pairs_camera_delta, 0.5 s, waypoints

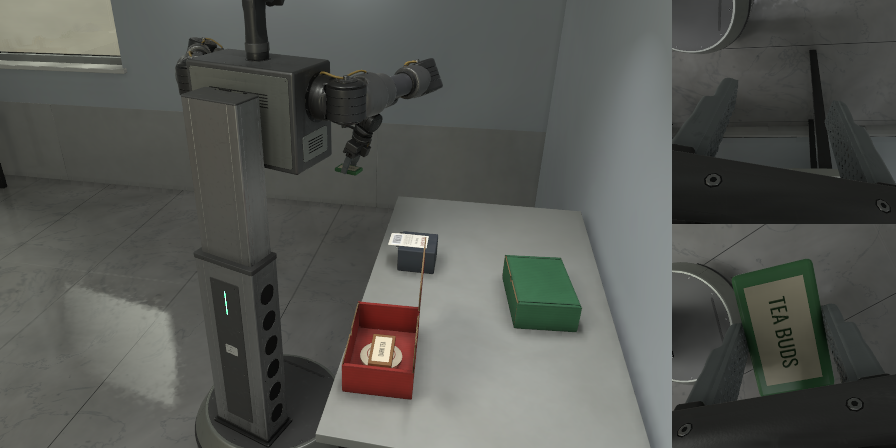R 47 -207 2126, -31 74 60, 52 -40 76, 55. L -207 -258 2127, 19 91 35, 51 -40 76, 67. Base. Camera 935, -2 -89 -46

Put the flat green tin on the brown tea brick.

R: position x=-1 y=+0 z=-1 rotation rx=+0.2 ry=+0.0 rz=+0.0 grip=-4 | L: position x=-1 y=+0 z=-1 rotation rx=+0.2 ry=+0.0 rz=+0.0 | base forward=-129 left=+0 turn_left=+0.2
